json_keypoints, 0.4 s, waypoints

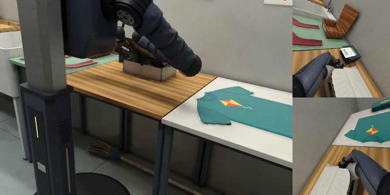R 542 -112 129, 79 26 -55, 17 -96 -20, 0, tips 15 37 124, 22 50 125, 4 51 124, -12 51 122, -28 88 110. L 544 125 128, 79 -25 -55, -17 -97 19, 0, tips 16 -38 124, 23 -51 125, 2 -50 125, -12 -48 121, -27 -49 109. Base. Camera -635 -730 445, 79 48 -39, 54 -84 6
{"right": {"points": [446.8, -142.8, 195.3, 540.2, -102.5, 130.9, 543.6, -121.8, 126.9], "thumb": [15.3, 37.1, 123.7], "index": [22.3, 49.8, 125.2], "middle": [4.3, 51.1, 124.1], "ring": [-12.3, 50.5, 121.8], "little": [-27.9, 87.5, 109.7]}, "left": {"points": [449.0, 155.4, 194.6, 542.5, 115.6, 130.0, 545.9, 134.9, 126.1], "thumb": [15.9, -38.1, 123.7], "index": [22.8, -51.0, 125.1], "middle": [1.6, -49.8, 125.4], "ring": [-12.0, -48.2, 120.6], "little": [-27.2, -49.3, 109.4]}, "base": [0.0, 0.0, 0.000]}

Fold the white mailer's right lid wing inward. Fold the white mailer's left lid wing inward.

{"right": {"points": [450.3, -141.2, 192.6, 541.4, -96.6, 127.1, 546.3, -122.8, 121.6], "thumb": [14.6, 32.3, 123.8], "index": [21.6, 55.4, 125.5], "middle": [4.3, 56.6, 124.1], "ring": [-12.5, 55.3, 121.9], "little": [-28.4, 91.6, 108.6]}, "left": {"points": [451.5, 154.0, 193.3, 543.4, 112.9, 127.3, 547.1, 132.6, 123.3], "thumb": [18.6, -68.9, 107.8], "index": [19.4, -33.5, 116.6], "middle": [4.6, -38.8, 118.4], "ring": [-11.8, -46.6, 120.0], "little": [-27.1, -49.3, 109.4]}, "base": [0.2, 0.0, 0.000]}
